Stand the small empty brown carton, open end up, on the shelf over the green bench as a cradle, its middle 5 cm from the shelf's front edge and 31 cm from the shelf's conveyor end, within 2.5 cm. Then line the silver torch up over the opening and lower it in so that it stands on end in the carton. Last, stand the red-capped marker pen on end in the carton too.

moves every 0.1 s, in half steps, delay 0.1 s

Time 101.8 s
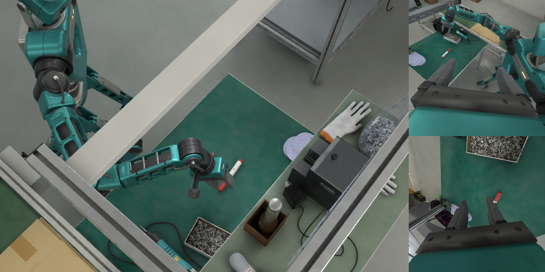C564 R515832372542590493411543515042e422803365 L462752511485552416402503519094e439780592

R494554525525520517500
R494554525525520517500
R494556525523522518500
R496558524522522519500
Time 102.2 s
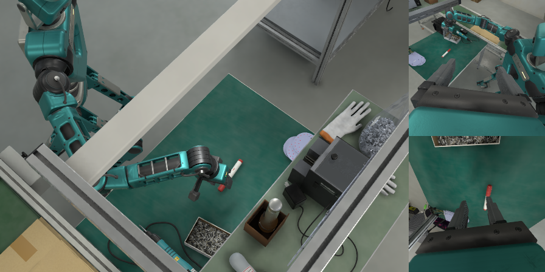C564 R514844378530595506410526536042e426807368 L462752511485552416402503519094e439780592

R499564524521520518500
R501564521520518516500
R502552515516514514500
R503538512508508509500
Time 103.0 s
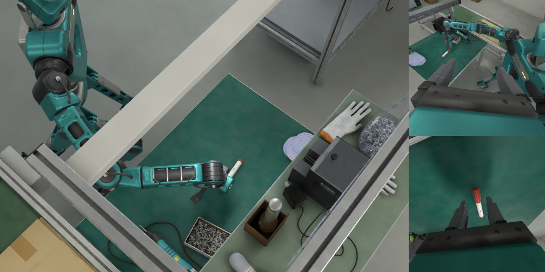C564 R514863385514597521417500556042e432814375 L463752511485553416402503519094e439780592

R504518502
R507536507
R507550512
R509552511
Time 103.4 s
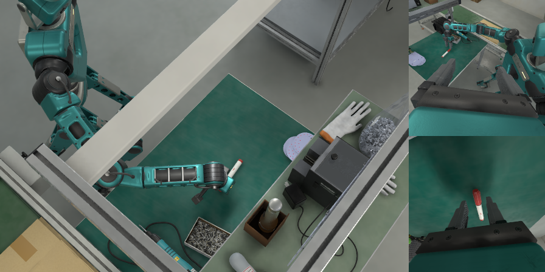C564 R514867385514597521417500556042e433816376 L462752511485552416402503519094e439780592

R506544510
R504530507
R502516503499500498500
hold
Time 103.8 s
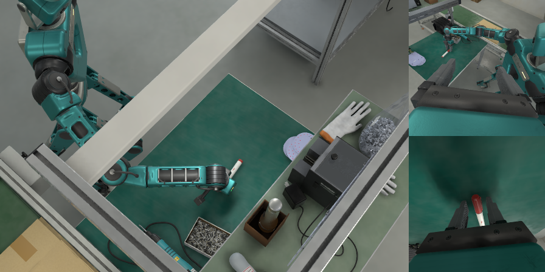C564 R516876387514597521417500556042e435819379 L463752511485553416402503519094e439780592

hold
hold
R500500500500500500460
R500500500500500500460
R500500500500500500460
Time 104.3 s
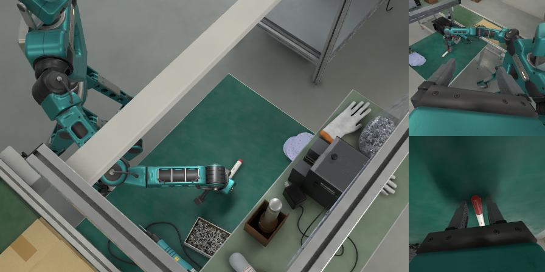C564 R516877388515597521417500556041e434820379 L462752511485552416402503519094e439780592

hold
hold
hold
R500496500
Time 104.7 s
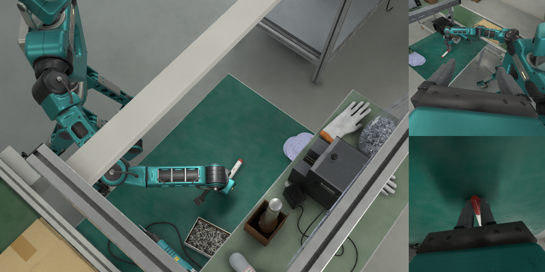C564 R516877388515597521417500556020e434820379 L462752511485552416402503519094e439780592

R500476500
R502452499
R500430496498496497500
R498416489495490492500
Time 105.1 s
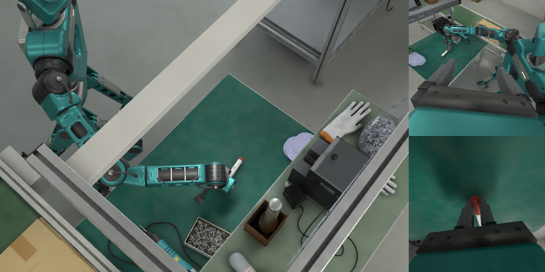C564 R516872387515597521417501556019e434818378 L462752511485552416402503519094e439780592

R497416480489484486500e479462471
R497420473483478480500e474464469
R496428472482476478500
R496432472480476479500
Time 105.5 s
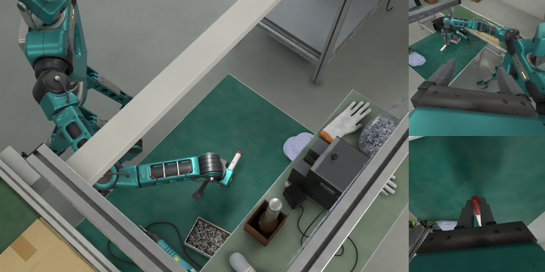C564 R515856384521596516413511548019e430811372 L462752511485552416402503519094e439780592

R497432473479476482500
R497432473479476482500
R498432471478476481500
R497430469477476482500
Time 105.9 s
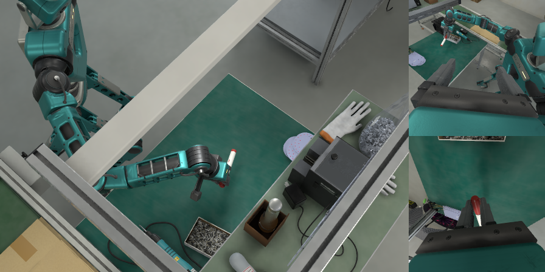C564 R515840378534594506409531527019e424805367 L462752511485552416402503519094e439780592

R496430472475476483500
R496430472476478484500
R496432472476478484500
R496430472473478484500
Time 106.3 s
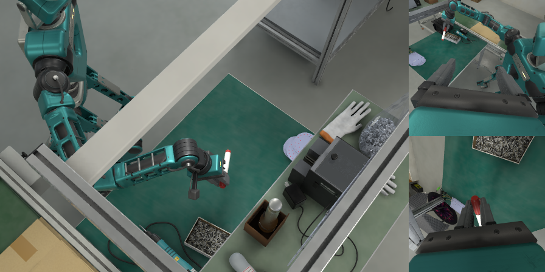C564 R514823371548588496412548500019e419800364 L462752511485552416402503519094e439780592

R496430472473480486500
R496430472473480486500
R496430472473480486500
R496428472470480486500
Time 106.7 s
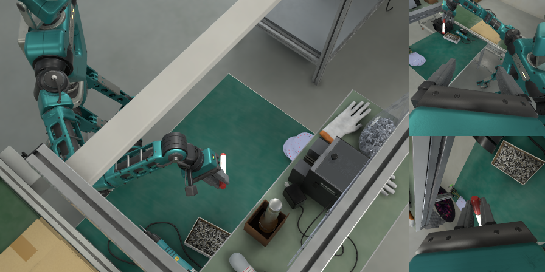C564 R513807364558580487420555476019e416797362 L463752511485552416402503519094e439780592

R496430474469482489500
R495430473469484489500
R496428472469484489500
R496428472468484490500
